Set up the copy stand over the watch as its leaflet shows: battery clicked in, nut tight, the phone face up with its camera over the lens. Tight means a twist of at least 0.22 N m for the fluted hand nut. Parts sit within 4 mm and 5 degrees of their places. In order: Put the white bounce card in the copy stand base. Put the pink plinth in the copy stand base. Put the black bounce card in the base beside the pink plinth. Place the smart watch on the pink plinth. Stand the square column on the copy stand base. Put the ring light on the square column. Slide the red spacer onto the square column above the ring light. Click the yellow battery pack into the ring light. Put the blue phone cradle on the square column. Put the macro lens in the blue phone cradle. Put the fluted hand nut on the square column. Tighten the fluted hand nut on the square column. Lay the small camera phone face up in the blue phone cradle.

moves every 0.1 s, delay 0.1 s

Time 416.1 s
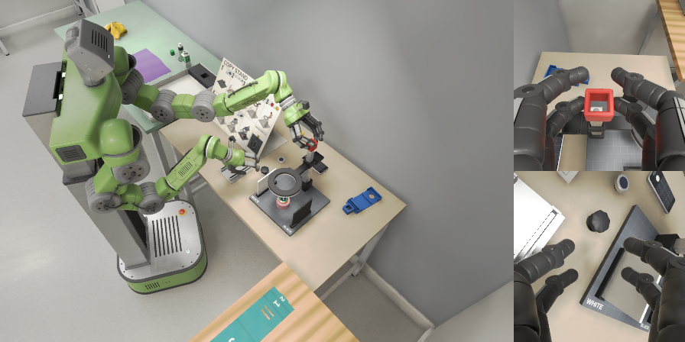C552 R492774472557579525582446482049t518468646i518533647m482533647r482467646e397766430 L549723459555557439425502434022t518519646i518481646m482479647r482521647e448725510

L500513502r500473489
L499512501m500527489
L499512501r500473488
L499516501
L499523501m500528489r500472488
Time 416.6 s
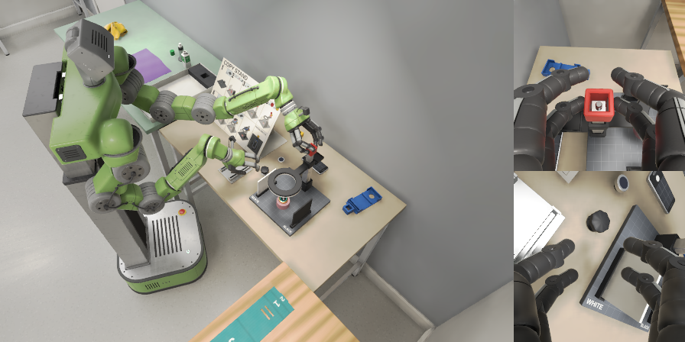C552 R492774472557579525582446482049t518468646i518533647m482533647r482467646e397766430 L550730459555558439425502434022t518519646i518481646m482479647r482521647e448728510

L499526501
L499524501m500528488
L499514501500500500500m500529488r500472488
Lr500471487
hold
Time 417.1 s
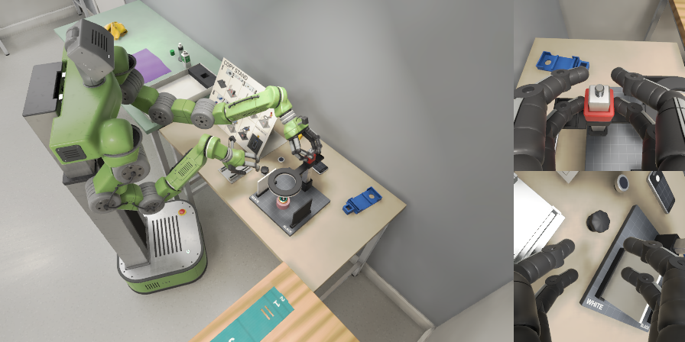C552 R492774472557579525582446482049t518468646i518533647m482533647r482467646e397766430 L550740459554558439425502434022t518519646i518481646m482479647r482521647e446735511

Lm500529487
Lt500503500i500497500m500527488r500474488
Lt500509500i500491500m500521490r500479490
Lt500513500i500486500m500514492r500486492
Lt500511500m500511492r500488492
Lm500509494r500490493
Lm500507496r500492495
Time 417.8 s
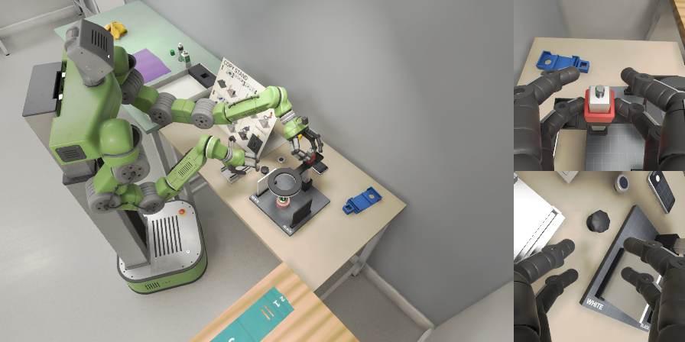C552 R492774472557579525582446482049t518468646i518533647m482533647r482467646e397766430 L550741459554558439425502434045t518531647i518470647m482479645r482522645e446735511

Lm500505498r500494497
Lm500503499r500496499
Lm500501500r500498500
Lm500499501r500499501
Lm500498501r500501501
Lm500496501r500503501
Lm500494502r500504501
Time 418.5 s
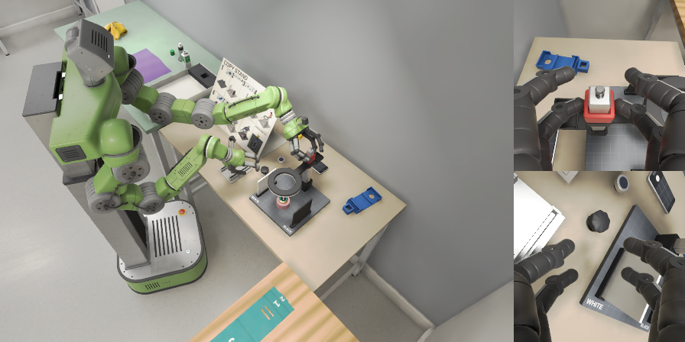C552 R492774472557579525582446482049t518468646i518533647m482533647r482467646e397766430 L550741459554558439425502434050t518533647i518467647m482476644r482524644e446735511

Lm500492502r500506502
Lm500493502r500507502
Lt500503500i500497500m500492501r500509501
hold
hold
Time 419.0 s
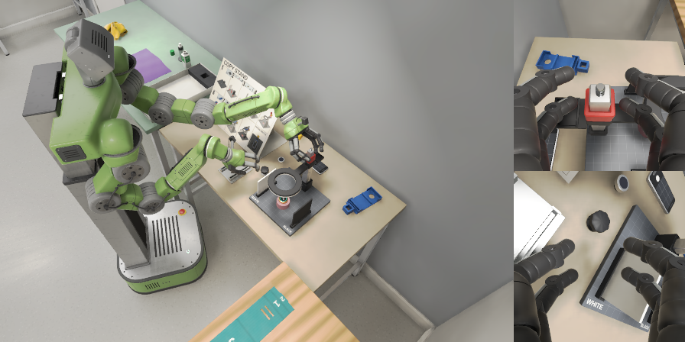C552 R492774472557579525582446482049t518468646i518533647m482533647r482467646e397766430 L550741459554558439425502434052t518534647i518466647m482466647r482533646e446735511

hold
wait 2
R499498500 L499498500
R499494500e501494500 L499494500e501496500
R499488501e502489500 L498488500e501491500
R499483501e503486501 L498482501e501485501
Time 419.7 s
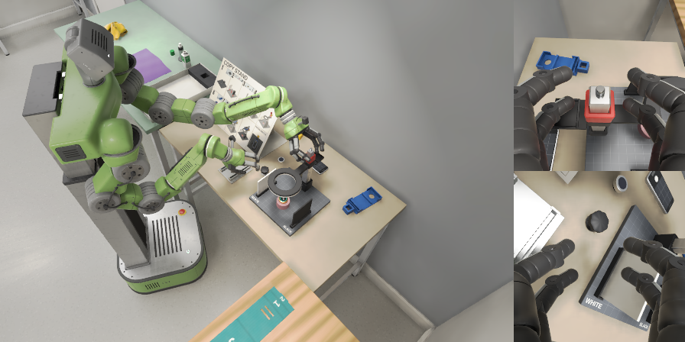C552 R492772472557579525582446482049t518468646i518533647m482533647r482467646e397766430 L550740459554558439425502434055t518536647i518464646m482464647r482536646e446734511

R499482501e502486501 L498482501e501484501
R499484500e501486500 L499484501e501485501
R499485500e501486500 L499485500e501486501
R499486500e501487500 L499486500e501486501
R499487500e501487500 L498486500e500486501
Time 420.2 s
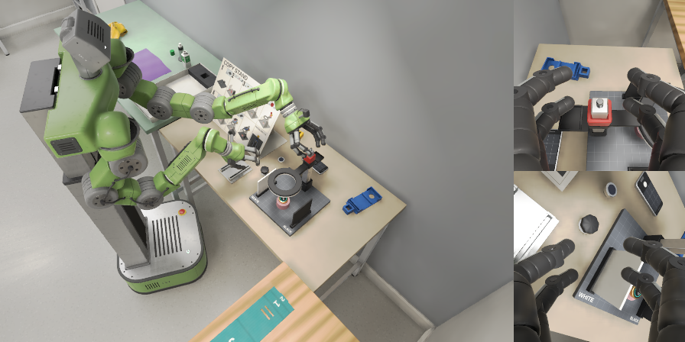C552 R492764472557578525582446482049t518468646i518533647m482533647r482467646e398758430 L550731459554558439425502434055t518536647i518464646m482464647r482536646e447727511

R499487500e501487500 L498487501e500486501
R499486501e501486500 L498485501e500486501
R498485501e501486500 L499485501e501486501
R498486501e501487500 L499486500e501486501
R499486500e501487500 L499486500e501486501
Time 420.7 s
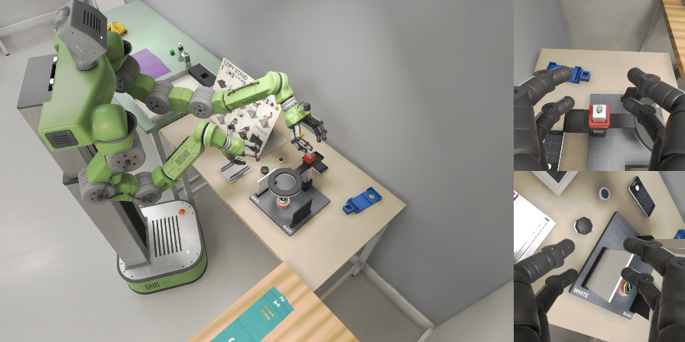C552 R492757472557578525582446482049t518468646i518533647m482533647r482467646e398751430 L550724459554558439425502434055t518536647i518464646m482464647r482536646e447720511

R499487500e501488500 L498487501e500487501
R499486500e501487500 L498485501e500486501
R499487501e501487500 L498487501e500487501
R499486501e501486500 L499485500e501486500
R498487500e501488500 L499487500e501487501
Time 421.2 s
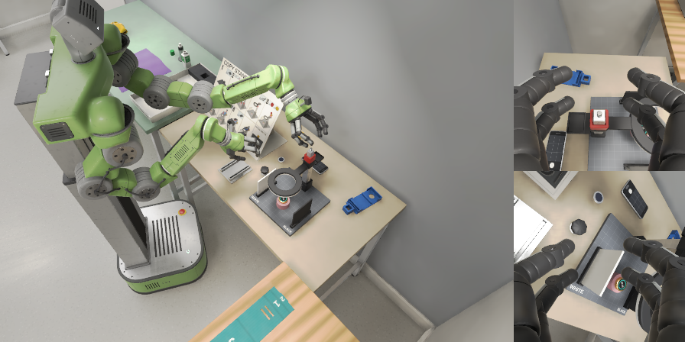C552 R492750472557579525582446482049t518468646i518533647m482533647r482467646e398744430 L550718459554558439425502434055t518536647i518464646m482464647r482536646e447713511

R498487500e501489500 L499486500e501487501
R499488500e501489500 L498488501e500488501
R499487501e502487500 L498486501e500487501
R499487501e501487500 L498487501e500487501
R499487501e501487500 L499486500e501486501
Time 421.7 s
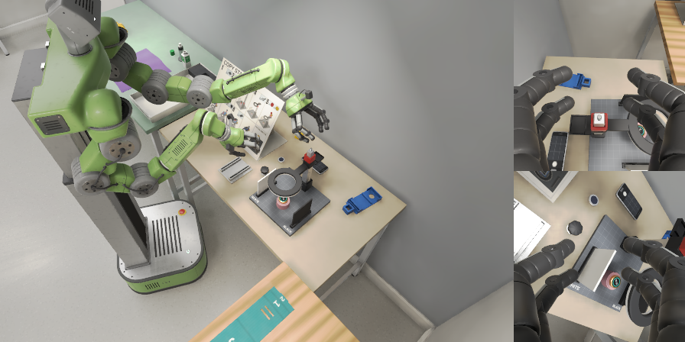C552 R492744472557579525582446482049t518468646i518533647m482533647r482467646e398738430 L550711459554558439425502434055t518536647i518464646m482464647r482536646e447707511

R499488500e501488500 L499488500e501487501
R499487500e501488500 L499487501e501487501
R498487500e501488500 L498487501e500488501
R498487501e501488500 L498486501e501487501
R498488501e501488500 L498487500e500487501
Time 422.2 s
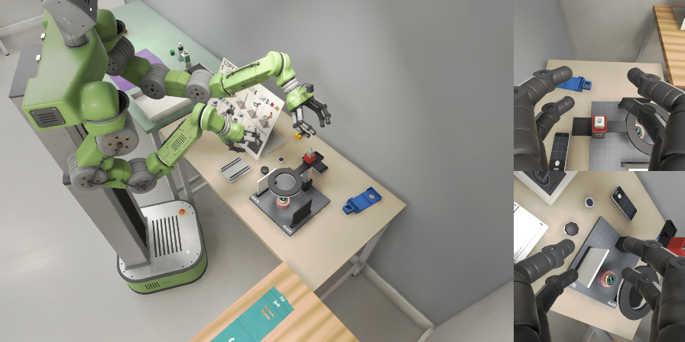C552 R492738472557579525582446482049t518468646i518533647m482533647r482467646e398732430 L550705459554558439425502434055t518536647i518464646m482464647r482536646e447701511

R499487501e502488500 L498487500e501487501
R499487500e501488500 L499488501e501488501
R499488500e501489500 L499488501e501488501
R499489500e501489500 L499488501e500488501
R499488501e501489500 L498488500e500488501
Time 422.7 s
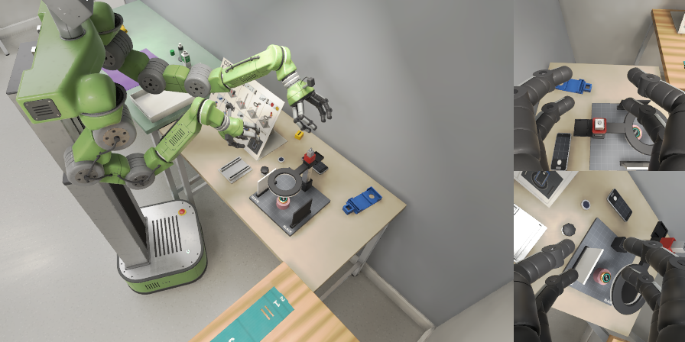C552 R492732472557579525582446482049t518468646i518533647m482533647r482467646e397725430 L550699459554558439425502434055t518536647i518464646m482464647r482536646e447695511

R499489501e501489500 L498489500e500489501
R498493501e500491500 L498492501e500491501
Re499495499 Le500494501
hold
hold
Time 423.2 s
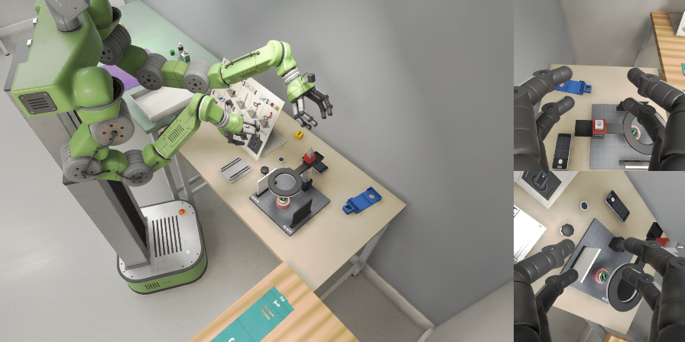C552 R492728472557579525582446482049t518468646i518533647m482533647r482467646e397721430 L550696459554558439425502434055t518536647i518464646m482464647r482536646e446690511

L497499503i500499500r500501500
L488499515t500506500i500493500m500494500r500506500
L478501530t500508500i500492500m500492500r500508500
L471502542m500493500
R498498504500499501500 L468502547t500503500
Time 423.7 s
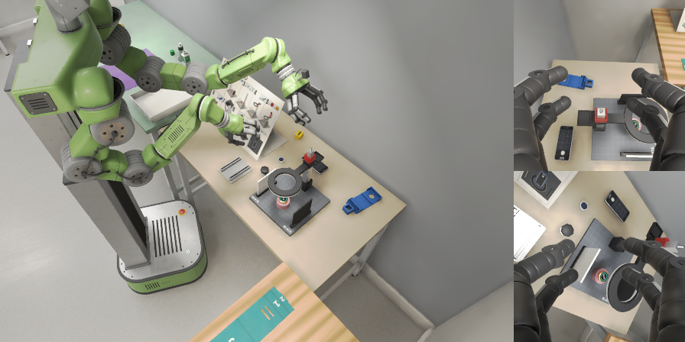C552 R492728472557579525582446482049t518468646i518533647m482533647r482467646e397721430 L545696467555558439425502434067t518542647i518459647m482459647r482541646e444695514

R496494516497495503500e516497508 L467502549501497502500
R493490528494490506500e528496516 L467502547501493505500
R489489533493488507500e531494520 L467501546501490506500
R487489529494488507500e524492519 L467501547502489506500e488507510
R490493518496493504500e515495512 L466501546502489506500
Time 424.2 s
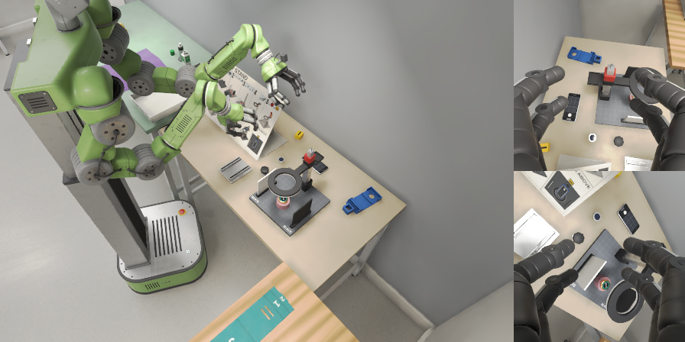C552 R489725483546585526588453497049t518468646i518533647m482533647r482467646e406719435 L529697492558561446433499426071t518543647i518457646m482456647r482543646e433706525

R495496506498497502500e507498505 L465501546502489505500
Re501499500 L465502545501488505500
L465501545501488505500
L466502545502488505500
L466501545502489505500
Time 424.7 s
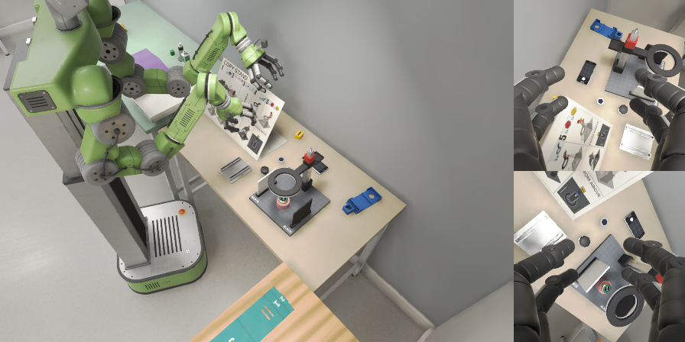C552 R487724486542587526589455503049t518468646i518533647m482533647r482467646e409718438 L512698516563567461450496414071t518543647i518457646m482456647r482543646e421712532

L465501545501488505500
L464501545501488504500
L464500544502488504500
L464501543502488504500e480502509
L463501544501487503500e480503509
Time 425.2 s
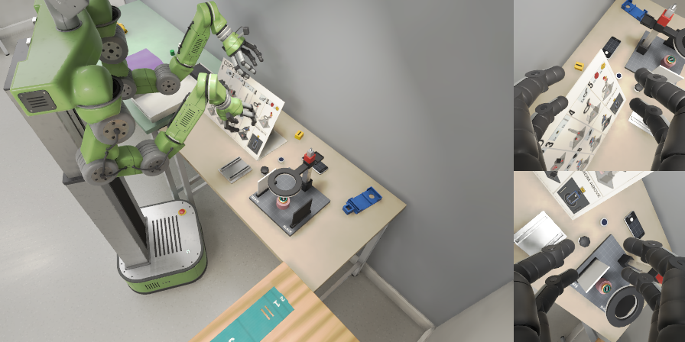C552 R487724486542587526590456503049t518468646i518533647m482533647r482467646e409718438 L495699540565572476469496405071t518543647i518457646m482456647r482543646e409713538

L463501543501487503500
R499499500 L462500543501488503500
L462501542501488503500
L461501542501487502500
L461501541502487502500e481502504
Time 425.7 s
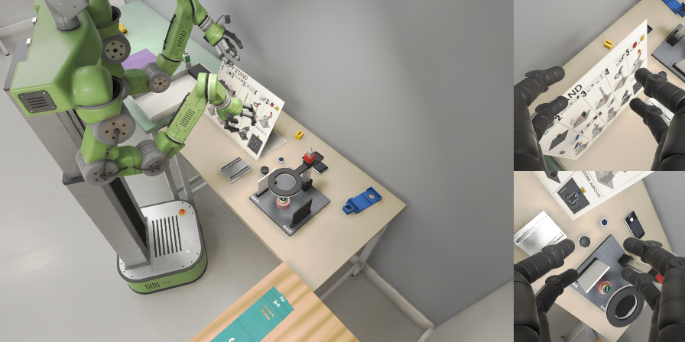C552 R487724486542587526590455503049t518468646i518533647m482533647r482467646e409718438 L477700563566575491491496401071t518543647i518457646m482456647r482543646e397713542

L460501540502487501500e482502504
L460501540501487501500e483501504
L459500539501487501500e483501504
L458501539501487501500
L457501537502487500500
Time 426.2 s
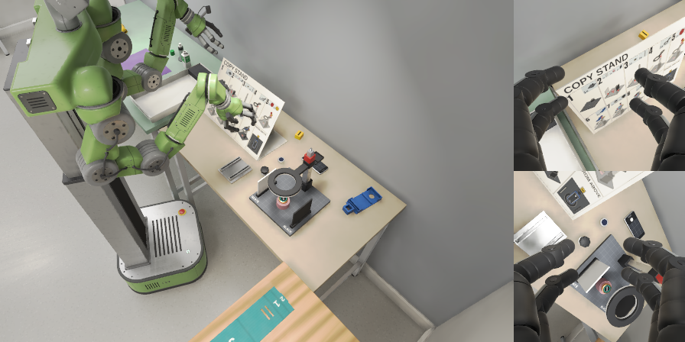C552 R487724486542587526590455503049t518468646i518533647m482533647r482467646e410718438 L457701585566575507513498401071t518543647i518457646m482456647r482543646e387714544

L456501537502487500500
L456501536502487500500
L455501535501487500500e488502504
L454501533502487499500e488504505
Re501500501 L453501532502487499500e488505507
